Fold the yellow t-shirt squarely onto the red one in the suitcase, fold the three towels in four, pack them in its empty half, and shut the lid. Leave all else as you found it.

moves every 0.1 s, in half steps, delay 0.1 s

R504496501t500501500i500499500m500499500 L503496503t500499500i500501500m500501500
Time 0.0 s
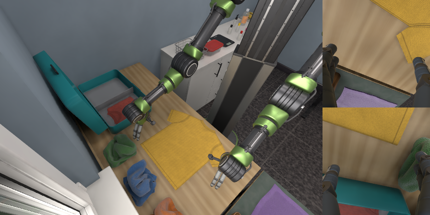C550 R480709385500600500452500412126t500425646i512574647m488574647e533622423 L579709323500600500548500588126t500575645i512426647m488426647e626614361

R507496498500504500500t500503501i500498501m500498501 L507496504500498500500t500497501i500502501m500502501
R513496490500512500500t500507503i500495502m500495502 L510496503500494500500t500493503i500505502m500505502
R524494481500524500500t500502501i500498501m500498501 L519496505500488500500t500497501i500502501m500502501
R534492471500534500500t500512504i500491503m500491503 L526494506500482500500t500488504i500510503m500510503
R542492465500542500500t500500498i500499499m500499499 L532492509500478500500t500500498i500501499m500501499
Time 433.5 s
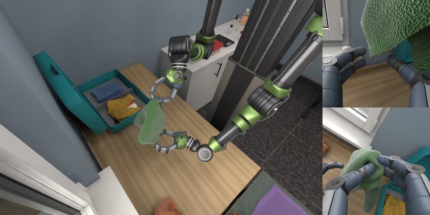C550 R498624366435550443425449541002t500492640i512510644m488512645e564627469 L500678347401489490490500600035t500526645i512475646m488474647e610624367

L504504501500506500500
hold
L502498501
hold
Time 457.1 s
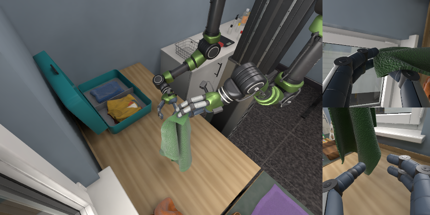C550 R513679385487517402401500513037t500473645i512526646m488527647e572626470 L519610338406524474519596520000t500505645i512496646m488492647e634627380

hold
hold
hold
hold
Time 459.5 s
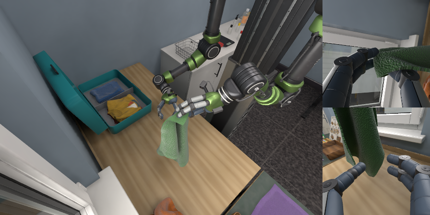C550 R513679385487517402401500513037t500473645i512526646m488527647e572626470 L519610338406524474519596520000t500505645i512496646m488492647e634627380

hold
hold
hold
hold
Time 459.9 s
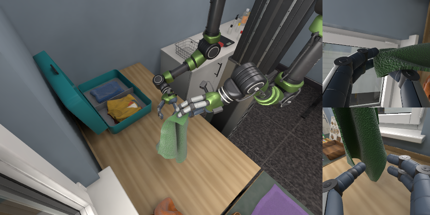C550 R513679385487517402401500513037t500473645i512526646m488527647e572626470 L519610338406524474519596520000t500505645i512496646m488492647e634627380

hold
hold
hold
hold
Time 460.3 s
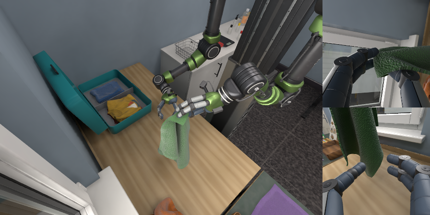C550 R513679385487517402401500513037t500473645i512526646m488527647e572626470 L519610338406524474519596520000t500505645i512496646m488492647e634627380

hold
hold
hold
hold
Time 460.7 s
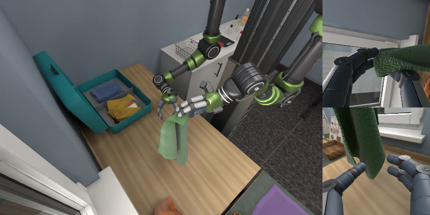C550 R513679385487517402401500513037t500473645i512526646m488527647e572626470 L519610338406524474519596520000t500505645i512496646m488492647e634627380

hold
hold
hold
hold
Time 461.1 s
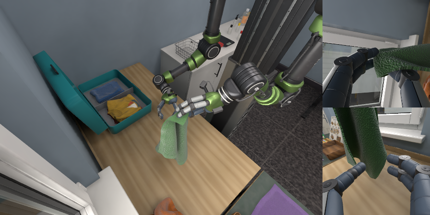C550 R513679385487517402401500513037t500473645i512526646m488527647e572626470 L519610338406524474519596520000t500505645i512496646m488492647e634627380

hold
hold
hold
hold
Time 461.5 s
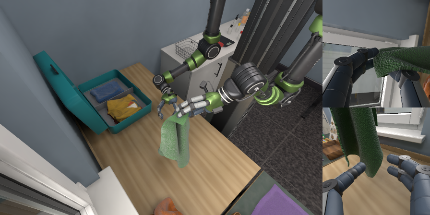C550 R513679385487517402401500513037t500473645i512526646m488527647e572626470 L519610338406524474519596520000t500505645i512496646m488492647e634627380

hold
hold
hold
hold
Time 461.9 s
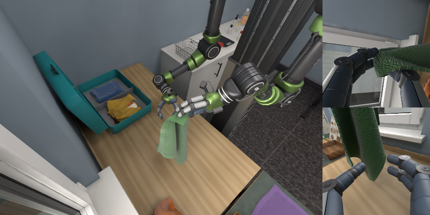C550 R513679385487517402401500513037t500473645i512526646m488527647e572626470 L519610338406524474519596520000t500505645i512496646m488492647e634627380

hold
hold
hold
hold
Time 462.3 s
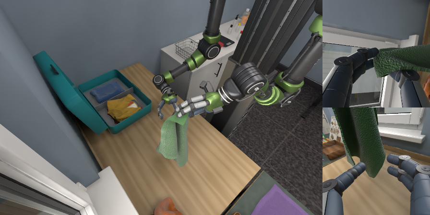C550 R513679385487517402401500513037t500473645i512526646m488527647e572626470 L519610338406524474519596520000t500505645i512496646m488492647e634627380

hold
hold
hold
hold
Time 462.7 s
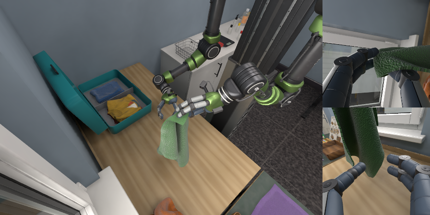C550 R513679385487517402401500513037t500473645i512526646m488527647e572626470 L519610338406524474519596520000t500505645i512496646m488492647e634627380

hold
hold
hold
hold
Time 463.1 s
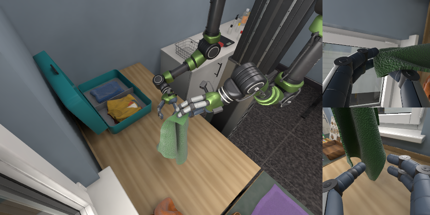C550 R513679385487517402401500513037t500473645i512526646m488527647e572626470 L519610338406524474519596520000t500505645i512496646m488492647e634627380

hold
hold
hold
hold
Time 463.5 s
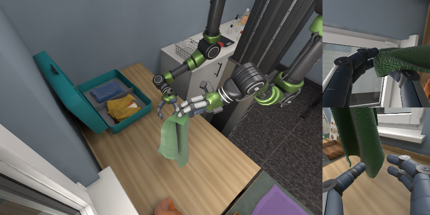C550 R513679385487517402401500513037t500473645i512526646m488527647e572626470 L519610338406524474519596520000t500505645i512496646m488492647e634627380

hold
hold
hold
hold
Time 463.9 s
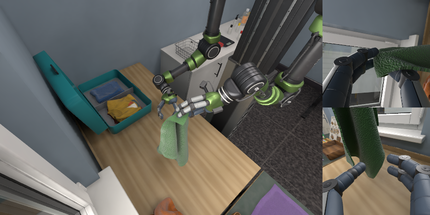C550 R513679385487517402401500513037t500473645i512526646m488527647e572626470 L519610338406524474519596520000t500505645i512496646m488492647e634627380

hold
hold
hold
hold
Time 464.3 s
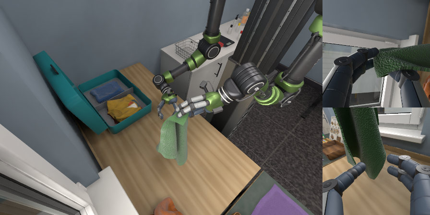C550 R513679385487517402401500513037t500473645i512526646m488527647e572626470 L519610338406524474519596520000t500505645i512496646m488492647e634627380

hold
hold
hold
hold
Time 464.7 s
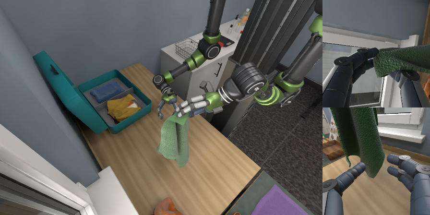C550 R513679385487517402401500513037t500473645i512526646m488527647e572626470 L519610338406524474519596520000t500505645i512496646m488492647e634627380

hold
hold
R506506493500496500500
R511512484502492501500
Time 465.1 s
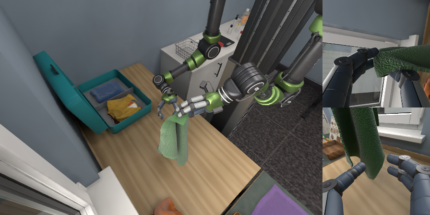C550 R513679385487517402401500513037t500473645i512526646m488527647e572626470 L519610338406524474519596520000t500505645i512496646m488492647e634627380

R515524471502486501500
R519532462504482501500
R521536454504478501500
R524538453504478499500
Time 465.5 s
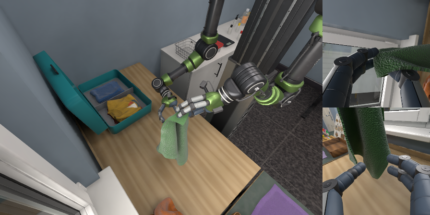C550 R516684380495519402400500505037t500473645i512526646m488527647e566627468 L519610338406524474519596520000t500505645i512496646m488492647e634627380

R520532458504480499500
R518526468502484499500
R512516480502490501500
hold
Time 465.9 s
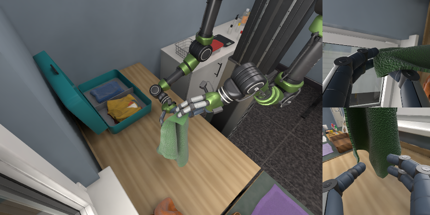C550 R518688374505520402400500495037t500473645i512526646m488527647e559627464 L519610338406524474519596520000t500505645i512496646m488492647e634627380

hold
hold
hold
hold
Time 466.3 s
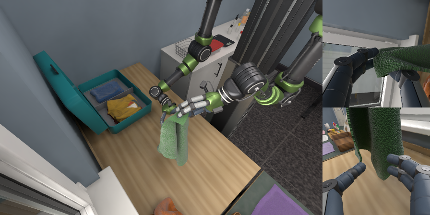C550 R519689373506521402400500494037t500473645i512526646m488527647e558627463 L520610338406524474519596520000t500505645i512496646m488492647e634627380

hold
hold
R500500500
hold
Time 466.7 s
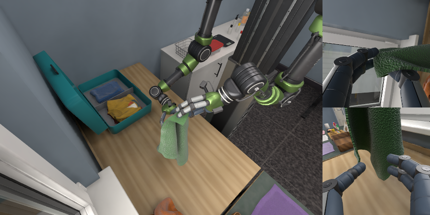C550 R519689373506521402400500494037t500473645i512526646m488527647e558627463 L519610338406524474519596520000t500505645i512496646m488492647e634627380

R500500500
hold
hold
hold
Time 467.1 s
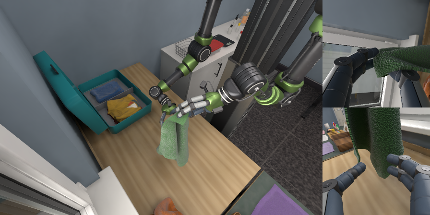C550 R519689373506521402400500494037t500473645i512526646m488527647e558627463 L519610338406524474519596520000t500505645i512496646m488492647e634627380

hold
hold
hold
hold
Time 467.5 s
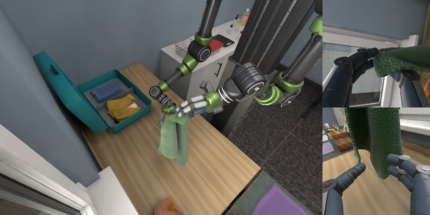C550 R519689373506521402400500494037t500473645i512526646m488527647e558627463 L519610338406524474519596520000t500505645i512496646m488492647e634627380

hold
hold
hold
hold
hold
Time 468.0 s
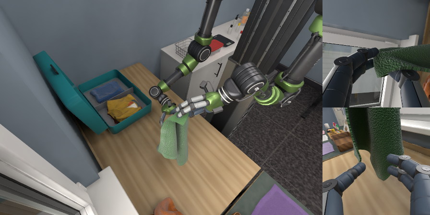C550 R519689373506521402400500494037t500473645i512526646m488527647e558627463 L519610338406524474519596520000t500505645i512496646m488492647e634627380

hold
hold
hold
hold
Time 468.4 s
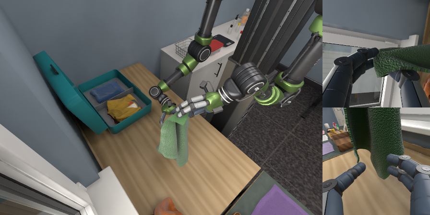C550 R519689373506521402400500494037t500473645i512526646m488527647e558627463 L519610338406524474519596520000t500505645i512496646m488492647e634627380

hold
R510498493500498500500m500499500
R519500485498496499500t500501500
R530500475498492499500t500504499i500498500m500497500
R535500471496488499500t500501500i500499500m500499500
R539500465496486501500t500503500i500498500m500498500
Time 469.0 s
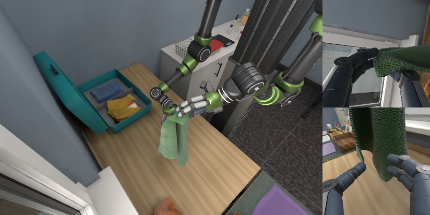C550 R522689370509520402400500491033t500475645i512525646m488525646e557627462 L519610338406524474519596520000t500505645i512496646m488492647e634627380

R540500462496486501500t500499500i500501500m500499500
R541500460496490501500t500499500i500499500m500500501
R539500457498492499500t500499500m500500501
R539500457m500501500
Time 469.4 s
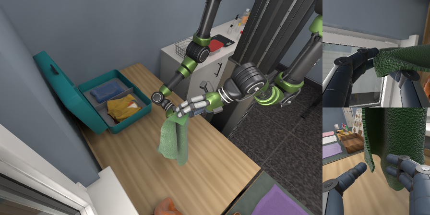C550 R528689364515518403401500485033t500474645i512525646m488525647e555626459 L519610338406524474519596520000t500505645i512496646m488492647e634627380

R535500458m500500499
R530498461
R526498468
R517498478
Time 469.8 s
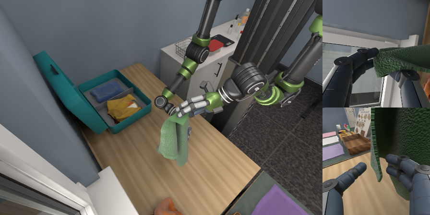C550 R533689357516518403401500484033t500474645i512524646m488524646e554626457 L519610338406524474519596520000t500505645i512496646m488492647e634627380

hold
hold
hold
hold
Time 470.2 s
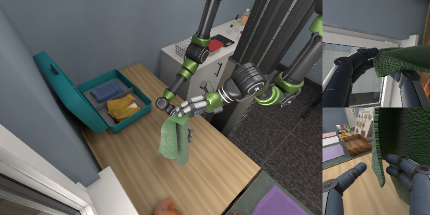C550 R534689355516518403401500484033t500474645i512524646m488525646e554626457 L519610338406524474519596520000t500505645i512496646m488492647e634627380

hold
hold
hold
hold
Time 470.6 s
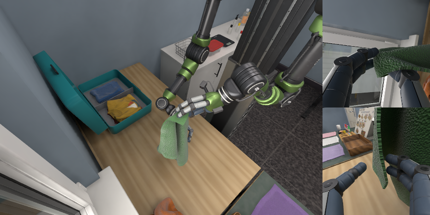C550 R534689355516518403401500484033t500474645i512524646m488525646e554626457 L519610338406524474519596520000t500505645i512496646m488492647e634627380

hold
Rt500504500i500496500m500496500
hold
Rt500504500
Rt500504500i500496500m500496500
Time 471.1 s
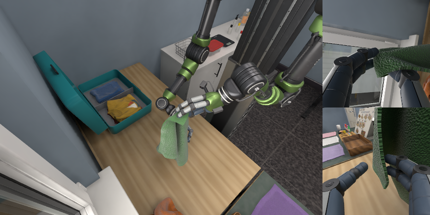C550 R534689355516518403401500484026t500478645i512521646m488521646e554626457 L519610338406524474519596520000t500505645i512496646m488492647e634627380

Rt500504500i500496500m500496500
Rt500504500m500496500
Rt500504500i500496500m500496500
Rt500504500i500496500m500496500
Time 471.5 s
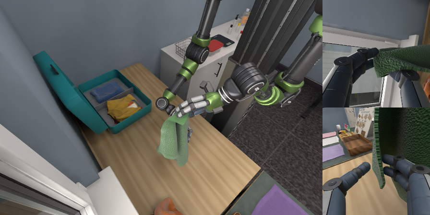C550 R534689355516518403401500484018t500482645i512517646m488517646e554626457 L519610338406524474519596520000t500505645i512496646m488492647e634627380

Rt500504500i500496500m500496500
Rt500504500i500496500m500496500
Rt500504500i500496500m500496500
Rt500504500i500496500m500496500
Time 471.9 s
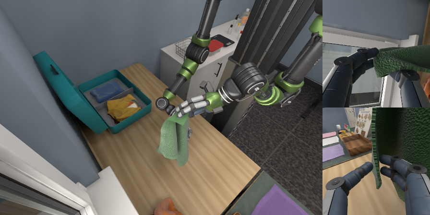C550 R534689355516518403401500484009t500487645i512513646m488513646e554626457 L519610338406524474519596520000t500505645i512496646m488492647e634627380

Rt500504500i500496500m500496500
Rt500504500i500496500m500496500
Rt500504500i500496500m500496500
Rt500505500i500496500m500496500
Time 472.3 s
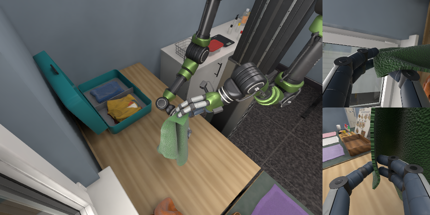C550 R534689355516518403401500484001t500491646i512509647m488509647e554626457 L519610338406524474519596520000t500505645i512496646m488492647e634627380

Rt500505500i500495500m500495500
Rt500506500i500494500m500494500
Rt500501499i500493499m500493499
Ri500492499m500492499
Rt500513495i500490496m500491496
Rt500526486i500482490m500482490
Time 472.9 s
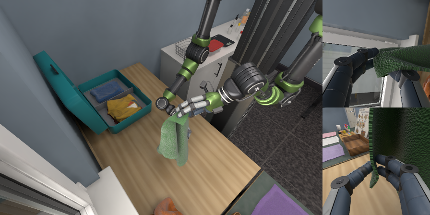C550 R534689355516518403401500484000t500489647i512506648m488506648e554626457 L519610338406524474519596520000t500505645i512496646m488492647e634627380

Rt500537477i500474484m500474484
Rt500537474i500472482m500472482
Rt500535475m500473483
Rt500534476i500474484
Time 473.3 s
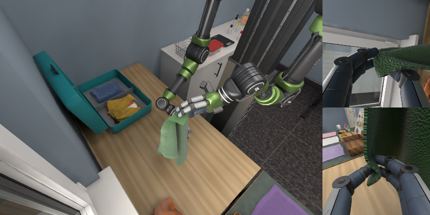C550 R534689355516518403401500484000t500494646i512504647m488505647e554626457 L519610338406524474519596520000t500505645i512496646m488492647e634627380

Rm500473484
hold
hold
hold
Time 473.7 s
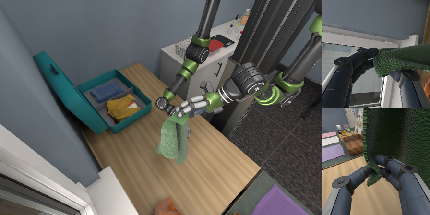C550 R534689355516518403401500484000t500494646i512504647m488505647e554626457 L519610338406524474519596520000t500505645i512496646m488492647e634627380

hold
hold
hold
hold
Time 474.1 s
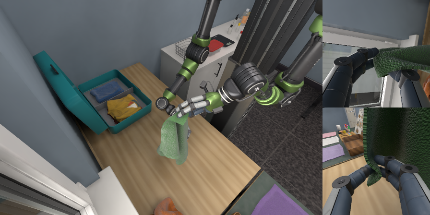C550 R534689355516518403401500484000t500494646i512504647m488505647e554626457 L519610338406524474519596520000t500505645i512496646m488492647e634627380

hold
hold
hold
hold
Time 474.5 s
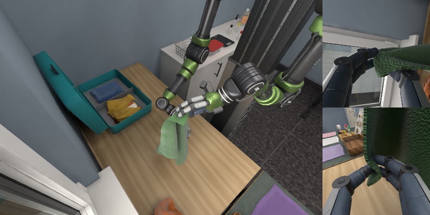C550 R534689355516518403401500484000t500494646i512504647m488505647e554626457 L519610338406524474519596520000t500505645i512496646m488492647e634627380

hold
hold
hold
hold
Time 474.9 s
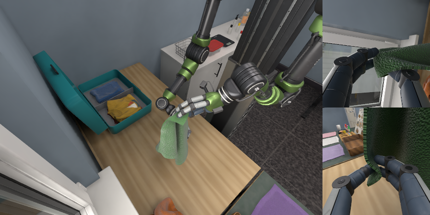C550 R534689355516518403401500484000t500494646i512504647m488505647e554626457 L519610338406524474519596520000t500505645i512496646m488492647e634627380

hold
hold
hold
hold
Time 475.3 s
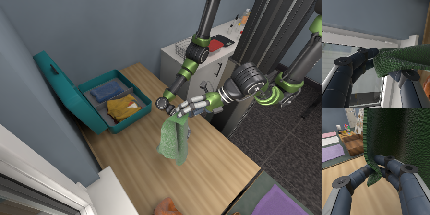C550 R534689355516518403401500484000t500494646i512504647m488505647e554626457 L519610338406524474519596520000t500505645i512496646m488492647e634627380

hold
hold
hold
hold
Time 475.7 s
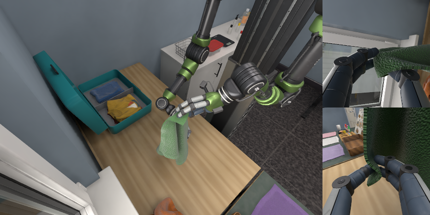C550 R534689355516518403401500484000t500494646i512504647m488505647e554626457 L519610338406524474519596520000t500505645i512496646m488492647e634627380

hold
hold
hold
hold
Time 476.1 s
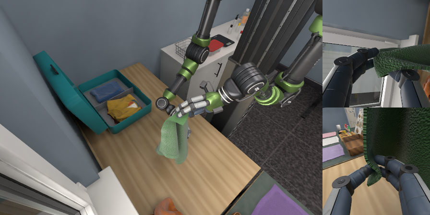C550 R534689355516518403401500484000t500494646i512504647m488505647e554626457 L519610338406524474519596520000t500505645i512496646m488492647e634627380

hold
hold
hold
hold
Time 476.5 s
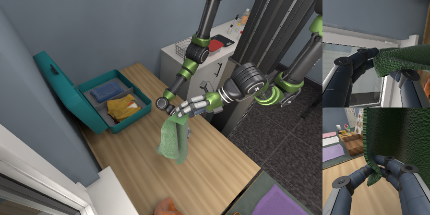C550 R534689355516518403401500484000t500494646i512504647m488505647e554626457 L519610338406524474519596520000t500505645i512496646m488492647e634627380

hold
hold
hold
hold
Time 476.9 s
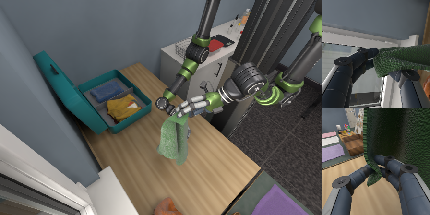C550 R534689355516518403401500484000t500494646i512504647m488505647e554626457 L519610338406524474519596520000t500505645i512496646m488492647e634627380

hold
hold
hold
hold
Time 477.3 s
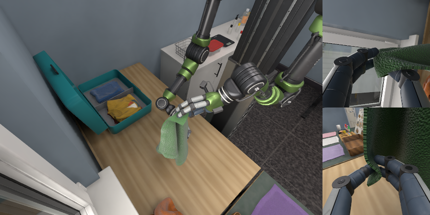C550 R534689355516518403401500484000t500494646i512504647m488505647e554626457 L519610338406524474519596520000t500505645i512496646m488492647e634627380

hold
hold
hold
hold
